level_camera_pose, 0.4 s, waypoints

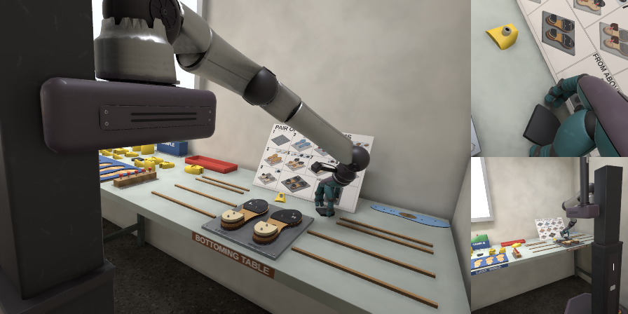R 335 358 857, 0 100 1, -8 -1 100, 64, tips 15 7 124, 24 87 126, 6 87 125, -10 40 66, -21 39 60. Base. Camera 378, 2 23 97, 100 -7 0
R584590464500600501492499600064t500500500i500500500m500500500r500500500l500500500 B500500500

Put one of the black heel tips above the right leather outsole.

R584591464500600501492499600059t500505500i500496500m500495500
